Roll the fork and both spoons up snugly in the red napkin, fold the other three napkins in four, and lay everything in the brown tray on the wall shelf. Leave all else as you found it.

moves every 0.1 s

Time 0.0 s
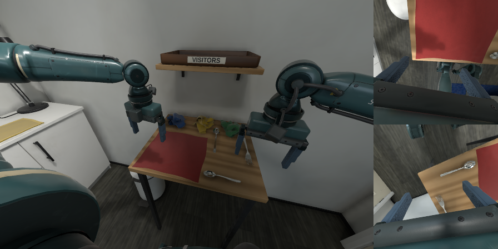C534 R550571305500600500409500540110e607528258 L463575336500600500592500460110e398509301 E524534

hold
B501502502
B505508507
B511516514
B516523521
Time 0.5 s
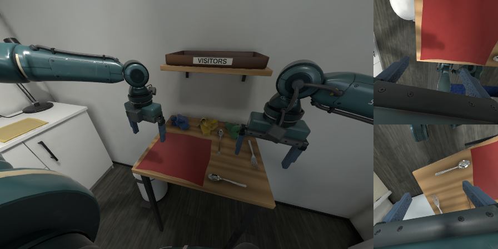C534 R550571305500600500409500540110e608528256 L463575336500600500592500460110e399509300 E524534

B519528526
B521532529
B522534530
B522533530
B520530527
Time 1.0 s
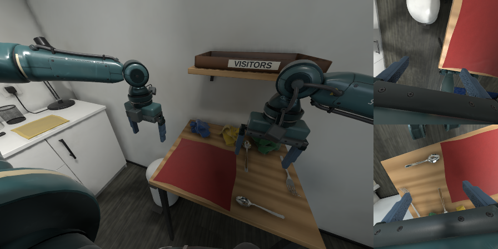C534 R550571305500600500409500540110e608528255 L463575336500600500592500460110e400509300 E524534

B517526523
B513519517
B508512511
hold
hold
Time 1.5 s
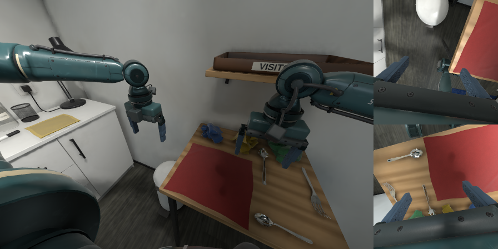C534 R550571305500600500409500540110e607528258 L463575336500600500592500460110e398509300 E524534

hold
hold
hold
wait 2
R500498500 L500498500
R500492500e500492500 L500492500e500492500
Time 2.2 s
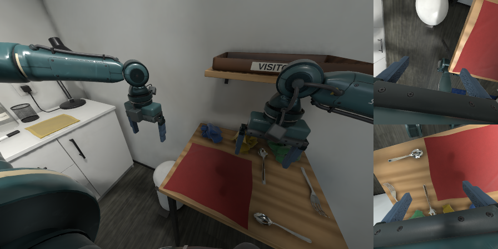C534 R550571305500600500409500540110e607528258 L463575336500600500592500460110e398509300 E524534

R500484500e500483500 L500484500e500483500
R500477500e500477500 L500477500e500478500
R500473500e499476500 L500473500e500477499
R500475500e499478500 L500475500e500478499
R500479500e500480500 L500479500e500479500
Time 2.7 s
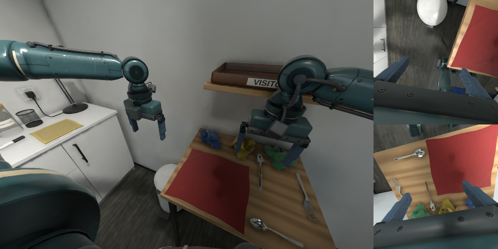C534 R550569305500600500409500540110e606528258 L463573336500600500592500460110e398509300 E524534

R500479500e500479500 L500479500e500479500
R500478500e500478500 L500479500e500479500
R500480499e500479500 L500480500e500479500
R500481500e500480500 L500481500e500479500
R500480500e500480500 L500480500e500479500
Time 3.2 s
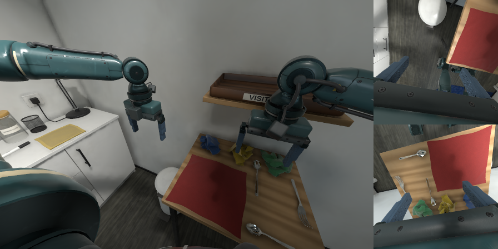C534 R550569305500600500409500540110e606528258 L463573336500600500592500460110e398509300 E524534

R500479500e500479500 L500480500e500480500
R500482500e500481500 L500482500e500481501
R500489500e501485500 L500489500e500484502
hold
hold
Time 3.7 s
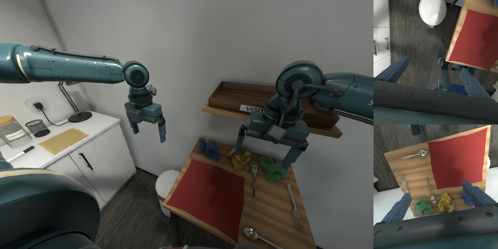C534 R550571305500600500408500540110e607528258 L463575336500600500592500460110e398509301 E524534

hold
hold
hold
E494503
E473516
E444533
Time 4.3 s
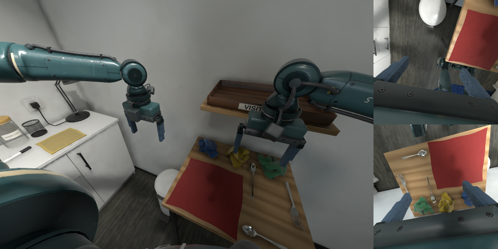C535 R548571306500600500407500538110e606528261 L460575335500600500593500462110e396509298 E522535

E419548
E414551
E433540
hold
hold
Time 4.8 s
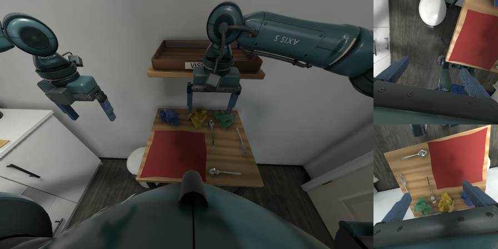C548 R515565321500600500400500502110e586522299 L423569317500600500600500498110e376503259 E501547

hold
hold
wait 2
R500500500500501500497
R500503500500504500500
R501506500500508500494
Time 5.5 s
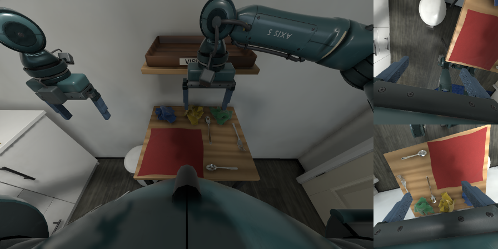C548 R513565321500600500400500503107e584522301 L421569315500600500600500500110e376503257 E500548

R502509500501510500500
R502509500501511501496
R501509500500512501500
R501510500500513501497
R502511500501514500500
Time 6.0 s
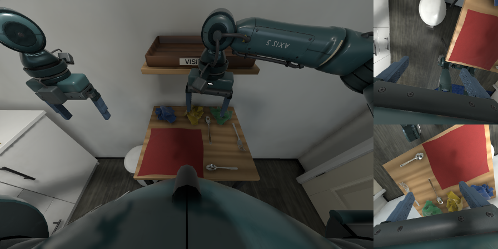C548 R514570321499600501403499523096e586524300 L421569315500600500600500500110e376503257 E500548

R502512500501514500497
R502512500501515501500
R502512500501515501496
R502512501501516501500
R502512500500516500497
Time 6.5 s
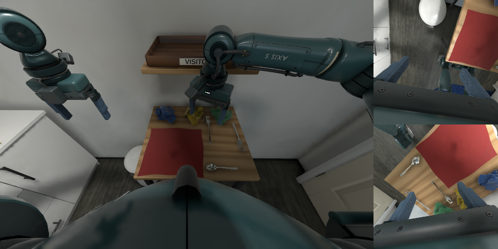C548 R515577321499600503413497549089e588526300 L421569315500600500600500500110e376503257 E500548

R502513500500516500500
R502513500501516501497
R502513500501517501500
R502513500501517501496
R502513500501516501500e502502499
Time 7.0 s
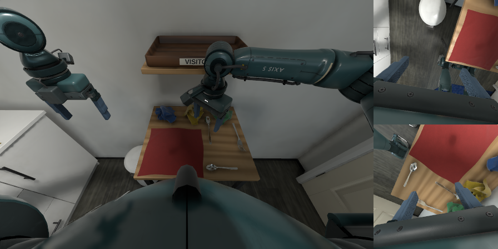C548 R516583321499600504432496573079e589529300 L421569315500600500600500500110e376503257 E500548

R502513501501516500497
R502512501501517500500
R502512500501517501497
R503513500501517501500
R503512500500516501496
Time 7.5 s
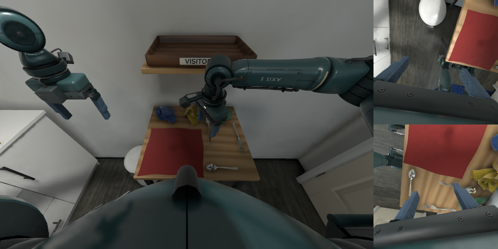C548 R517590322499600506457494590073e590531300 L421569315500600500600500500110e376503257 E500548

R502511501500515501500
R502511500501515501500
R502511500501516501500
R503511501501515501496
R503510503501515502500
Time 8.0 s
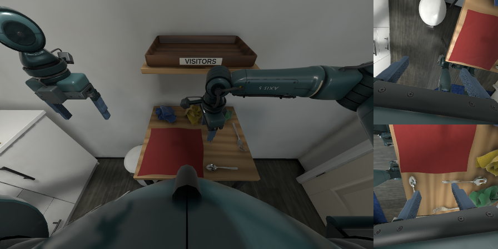C548 R519596322500600507484493598065e591534299 L421569315500600500600500500110e376503257 E500548

R503510503502515502500
R503510503502515502500
R503510504501515502496
R503511505501515502500
R504511505502515502500
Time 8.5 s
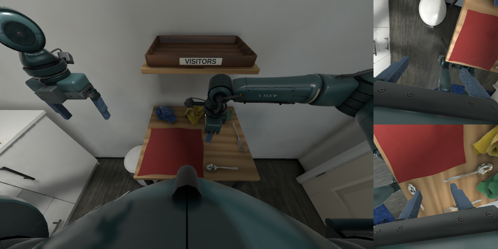C548 R520601324498599510512490599061e592538299 L421569315500600500600500500110e376503257 E500548

R504510505502515502500e502502499
R503509506501515502496
R503509507501515502500
R504510507501515502500
R504510507502515502500
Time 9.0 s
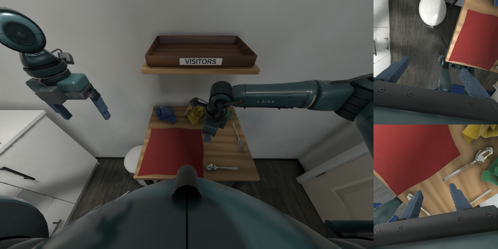C548 R522607327498599513539489591057e593540298 L421569315500600500600500500110e376503257 E500548

R503509508502515502496
R503510508501515502500
R504509509501515502500
R504509509502515502500
R504509509502515502496
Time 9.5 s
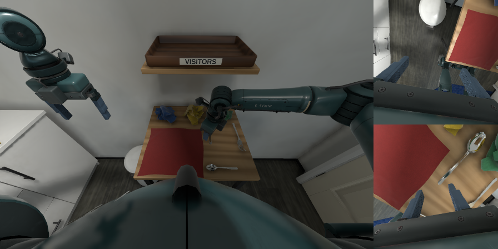C548 R524612332499599516563488577053e594544298 L421569315500600500600500500110e376503257 E500548

R503509509501515502500
R503509509501514502500
R503509509501514502500
R503509508502514502496
R502508510502515502500
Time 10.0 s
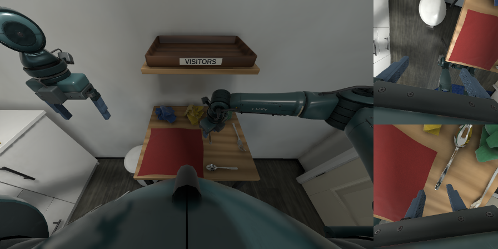C548 R526616336500598519581489557045e593547298 L421569315500600500600500500110e376503257 E500548

R502509511502515503500
R503509514502515504500
R503510515502516504496
R503510516502516504500e495504502
R503509517502516504500
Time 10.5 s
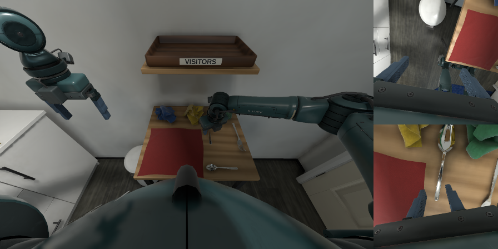C548 R527622343500598522595493531041e592551298 L421569315500600500600500500110e376503257 E500548

R503508518502516504500
R503509516502515503496
R502508515502513503500
R502506513501512503500
R502505511501510502500
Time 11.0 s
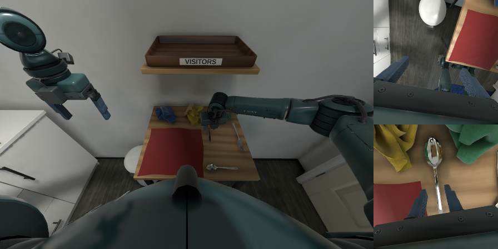C548 R529626352500597525600499505037e589554298 L421569315500600500600500500110e376503257 E500548

R501505508501507501500
R500503505501504501500
hold
hold
hold
R501503500500500500496
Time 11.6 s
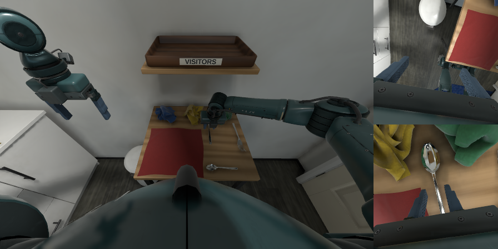C548 R529627354500597526600500498037e588555299 L421569315500600500600500500110e376503257 E500548

R501507501500500500494
R501511501500501500500
R501512501
R501510501500501500500
R501507501500501501500
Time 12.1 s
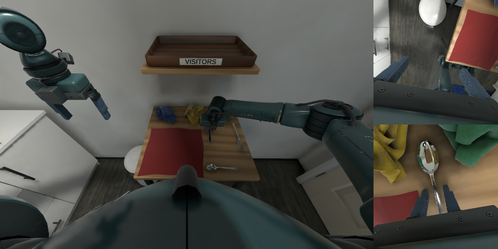C548 R529632355500597526600500497031e587558299 L421569315500600500600500500110e376503257 E500548

R500504501
hold
hold
hold
R500500499500500500496
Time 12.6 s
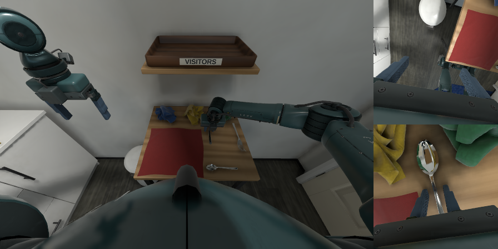C548 R529633355500597526600501496031e587558298 L421569315500600500600500500110e376503257 E500548

hold
R501500500500500499496
hold
R500500500500500500496
hold
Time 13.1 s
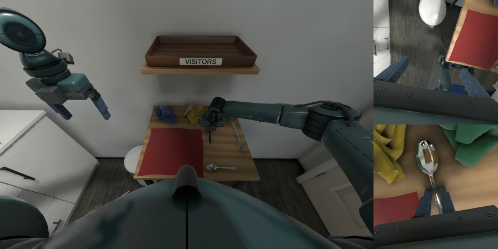C548 R530633355500597526600501496019e587558298 L421569315500600500600500500110e376503257 E500548

R500500500500500500496
hold
R500500500500500500496
hold
R500500500500500500497
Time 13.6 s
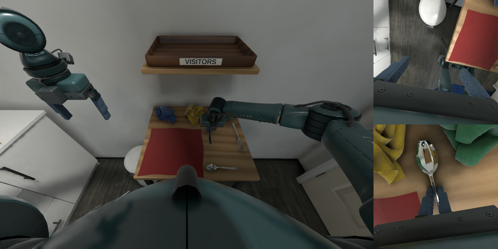C548 R530633355500597526600501496008e587558298 L421569315500600500600500500110e376503257 E500548

hold
R500500500500500500497
hold
hold
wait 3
R499493496
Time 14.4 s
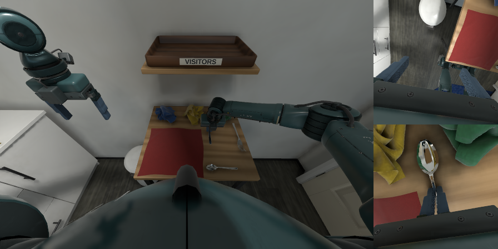C548 R530633355500597526600501496006e587558298 L421569315500600500600500500110e376503257 E500548

R499485492500499500500
R499481489500498500500
R499483487500497500500
R497489485500495500500
R495492483500493500500
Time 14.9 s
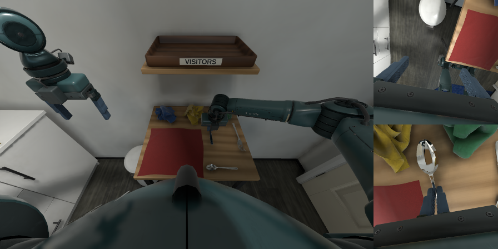C548 R529625349499597526600501501006e591555297 L421569315500600500600500500110e376503257 E500548

R493495479500491500500
R492496478500489500500
R489497477500487500500
R488497478500486500500
R488498480500486500500e502496500
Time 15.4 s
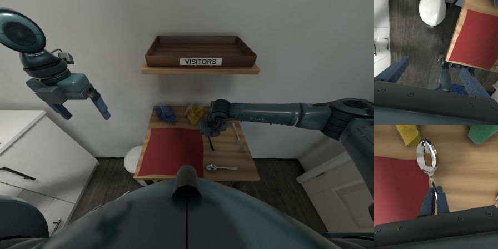C548 R524623337494597525598500522006e594554296 L421569315500600500600500500110e376503257 E500548

R488498483500486500500
R487499486499486500500
R486500488499486500500
R486500490500486500500
R486500490500486500500
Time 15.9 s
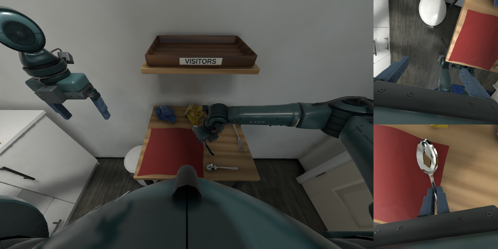C548 R517623330488597523589500546006e593553297 L421569315500600500600500500110e376503257 E500548

R485500491500485501500
R483500491500485501500
R483500491500484500500
R483500492500484500500
R482500493500484500500
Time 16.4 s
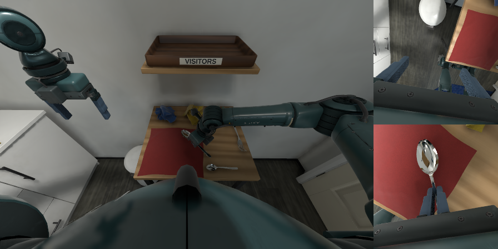C548 R508623326482597518572501569006e589553299 L421569315500600500600500500110e376503257 E500548

R482501493500485500500
R482501493500485500500
R483501493500484500500e487496506
R483501494500484500500e486497506
R483501495500485501500
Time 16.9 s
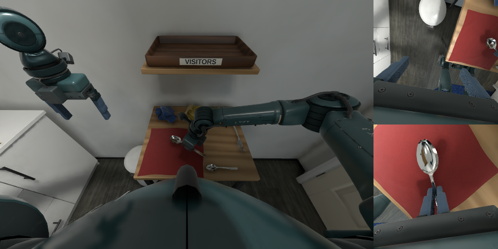C548 R499623322478597512550501587006e583552302 L421569315500600500600500500110e376503257 E500548

R484501495500486501500
R485501495500486500500
R486501495500487500500
R486502495500487500500
R487503496500487500500
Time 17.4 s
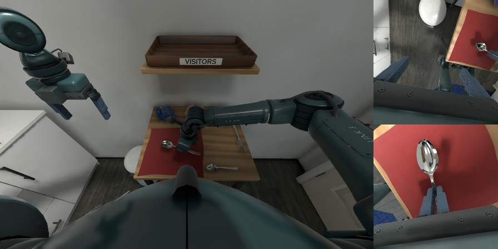C548 R491624320475597506527501596006e576553304 L421569315500600500600500500110e376503257 E500548

R486504496500486500500
R487506497500487500500
R488508497501488500500
R491509498501491500500
R494509498500493500500
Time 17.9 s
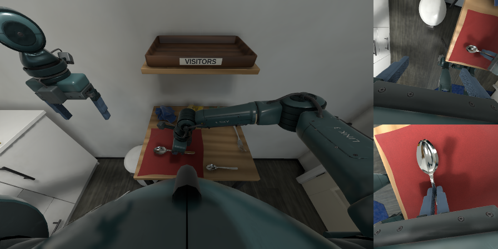C548 R485628318474597501505500600006e570555305 L421569315500600500600500500110e376503257 E500548

R497509499
R499509500
R500507500
R500505500
R500503500
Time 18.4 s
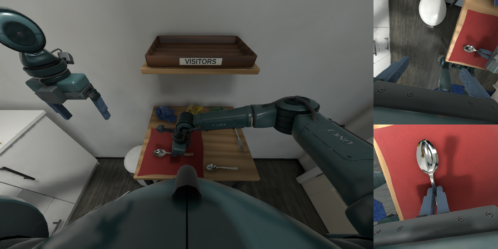C548 R484632318474597500501501600006e568558305 L421569315500600500600500500110e376503257 E500548

hold
hold
hold
R500500500500500500506
hold
hold
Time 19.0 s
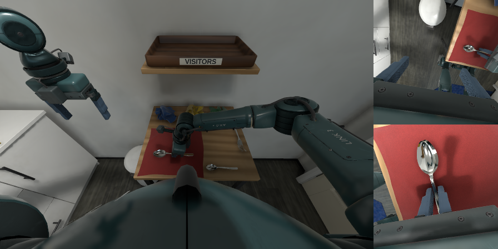C548 R484632318474597500501501600012e568558305 L421569315500600500600500500110e376503257 E500548

hold
R500501500500500500513
hold
hold
hold
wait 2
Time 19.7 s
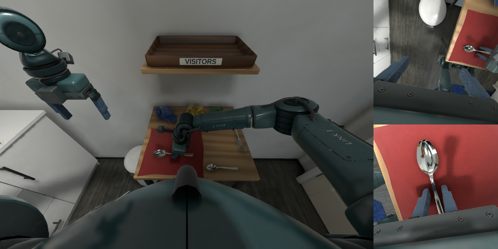C548 R484632318474597500501501600025e568558305 L421569315500600500600500500110e376503257 E500548

R503490501500500500503
R507480502500500500506
R510476503
R511480502
R512487503500499500500
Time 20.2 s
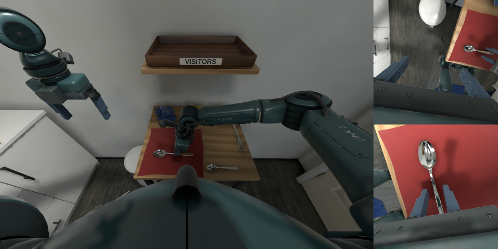C548 R488624319474597500501500600031e573553305 L421569315500600500600500500110e376503257 E500548

R513494504500498500500
R516498504500496499500
R517499504501494499500
R519499505501492498500
R520499505501491498500
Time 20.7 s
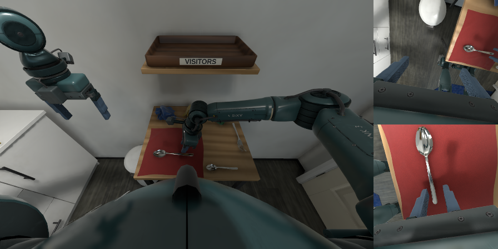C548 R496622321476597499493499600031e580551303 L421569315500600500600500500110e376503257 E500548

R522498506502489498500
R523499506502488498500
R524499506502487497500
R525499507502486497500
R525499507503484497500
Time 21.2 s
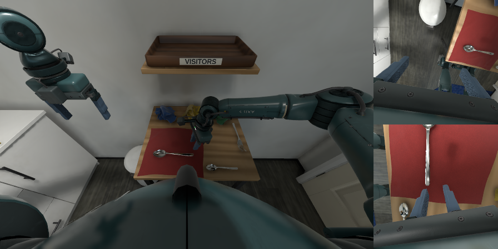C548 R508621324480598497471497596031e587549301 L421569315500600500600500500110e376503257 E500548

R526499507503483497500e513491495
R527499507503483496500
R527499508502483496500
R527500508502482496500
R527500508503482496500
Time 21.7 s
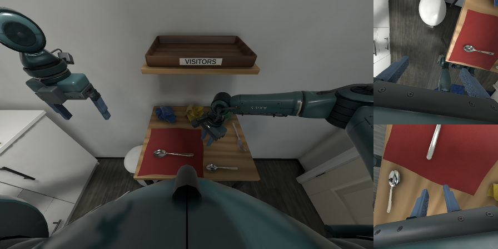C548 R522621328487599497442495582031e593545298 L421569315500600500600500500110e376503257 E500548

R527500508503482496500
R527499508503482496500
R527499509503482497500
R526500509503482497500
R526500509503483497500
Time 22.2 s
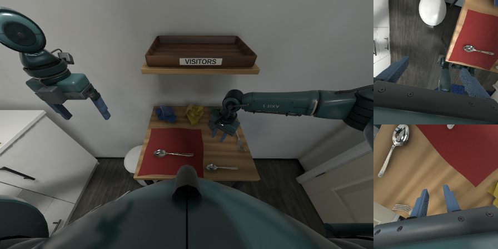C548 R536621332494600499419495558031e600543294 L421569315500600500600500500110e376503257 E500548

R525500508502484496500
R525500509502484496500
R523500509502485497500
R523500509503487498500
R521500509502488498500
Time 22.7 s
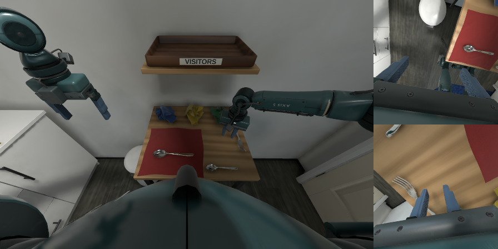C548 R549621336499600503406498533031e605542290 L421569315500600500600500500110e376503257 E500548

R521502509501488498500
R521504511499488499500
R522507512498489499500
R521509512499489500500
R519511512499489500500
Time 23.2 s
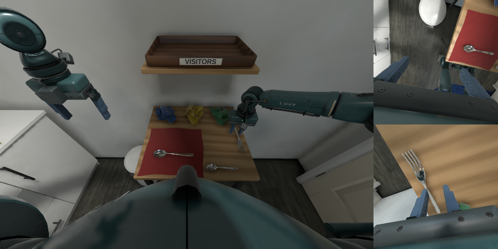C548 R560623342500600502401500512031e607543288 L421569315500600500600500500110e376503257 E500548

R517510511499490500500
R514509510499492499500
R511507507499494499500
R506504504
R503501501500499500500
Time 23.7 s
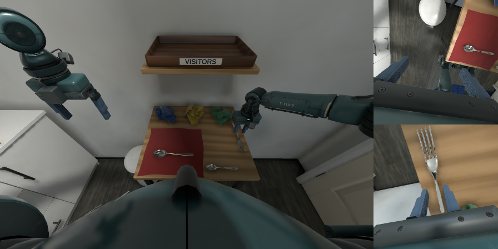C548 R567627346500600500400500500031e606546289 L421569315500600500600500500110e376503257 E500548

hold
R500500500
hold
R499503500
R499507500500500500496
R499510500
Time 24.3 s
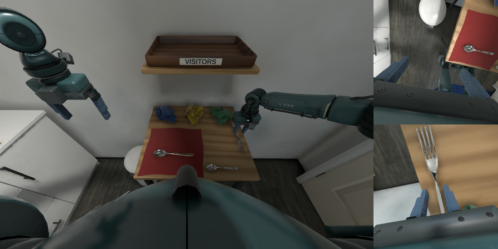C548 R567629346500600500400500499031e606546289 L421569315500600500600500500110e376503257 E500548

R499510500500500500496e497501502
R499509500
R499507500
hold
hold
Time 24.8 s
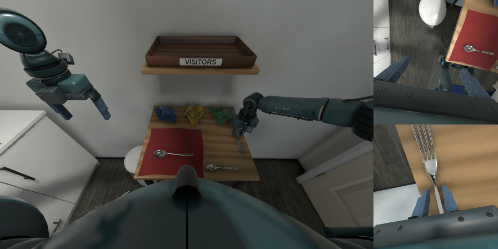C548 R566633346500600500400500499027e604548290 L421569315500600500600500500110e376503257 E500548

hold
R500500500500500500496
hold
hold
R500500500500500500496
hold
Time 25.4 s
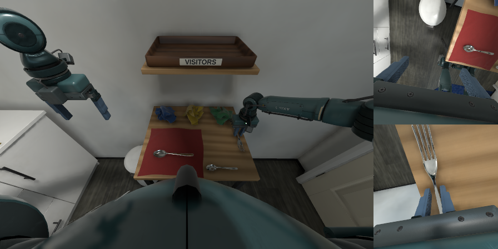C548 R566633346500600500400500500019e604548290 L421569315500600500600500500110e376503257 E500548

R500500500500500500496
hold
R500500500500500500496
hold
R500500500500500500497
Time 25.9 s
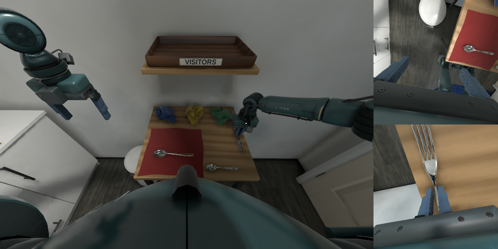C548 R566633346500600500400500499011e604548290 L421569315500600500600500500110e376503257 E500548

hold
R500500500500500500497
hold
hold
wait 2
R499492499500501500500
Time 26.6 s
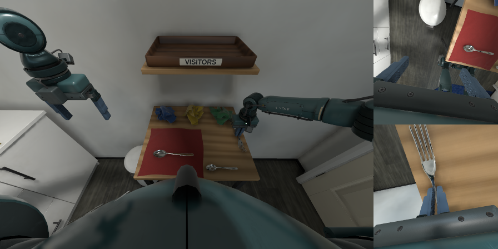C548 R566633346500600500400500500007e604548290 L421569315500600500600500500110e376503257 E500548

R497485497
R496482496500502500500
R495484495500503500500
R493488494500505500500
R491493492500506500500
